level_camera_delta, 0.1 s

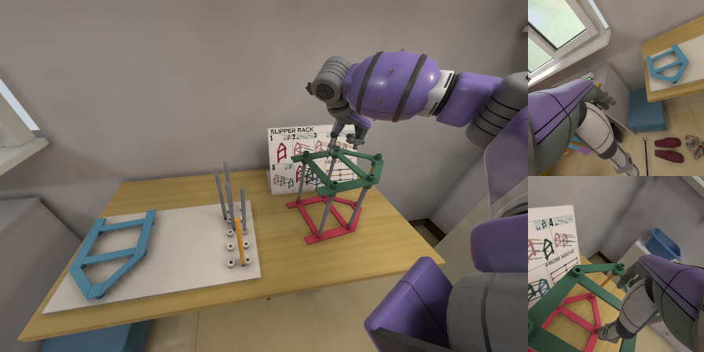R 240 283 498, 0 100 0, 94 0 33, 47, tips 15 6 124, 15 91 125, 6 44 74, -10 40 66. L -505 226 -152, 0 100 0, 56 0 -83, 96, tips 15 12 123, 21 -106 124, 4 -106 125, -13 -107 122. Base. Head -34 38. Camera 592, 0 62 79, 100 0 0

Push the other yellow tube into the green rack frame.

R461507483500483499482t500515500i500487500m500500501r500500499 L500500500 B500500500
